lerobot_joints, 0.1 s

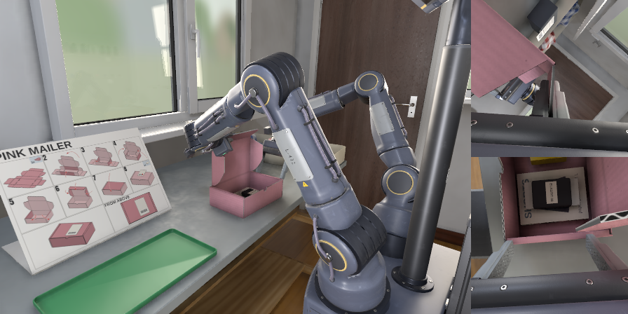R joints 4 31 10 86 1 64 -89, 505 -134 79, -2 44 -90, 100 5 0, 100. L joints -9 25 -9 95 74 55 9, 556 41 231, 38 -89 -24, 58 3 81, 2. Torso joints 362. Base. Camera -133 734 447, 66 -70 -28, -72 -69 1
{"right_j1.pos": 4.0, "right_j2.pos": 31.1, "right_j3.pos": 9.7, "right_j4.pos": 86.4, "right_j5.pos": 1.4, "right_j6.pos": 63.7, "right_j7.pos": -88.8, "right_grip.pos": 91, "left_j1.pos": -8.7, "left_j2.pos": 24.6, "left_j3.pos": -8.7, "left_j4.pos": 94.9, "left_j5.pos": 73.7, "left_j6.pos": 54.8, "left_j7.pos": 8.6, "left_grip.pos": 2, "t1.pos": 362.4, "forward.pos": 0.0, "left.pos": 0.0, "turn_left.pos": 0.0}

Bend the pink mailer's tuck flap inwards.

{"right_j1.pos": 3.6, "right_j2.pos": 31.9, "right_j3.pos": 9.2, "right_j4.pos": 87.5, "right_j5.pos": 0.3, "right_j6.pos": 61.9, "right_j7.pos": -88.5, "right_grip.pos": 91, "left_j1.pos": -4.1, "left_j2.pos": 25.5, "left_j3.pos": -4.6, "left_j4.pos": 100.3, "left_j5.pos": 85.4, "left_j6.pos": 54.8, "left_j7.pos": -20.9, "left_grip.pos": 0, "t1.pos": 361.4, "forward.pos": 0.1, "left.pos": 0.0, "turn_left.pos": 0.0}
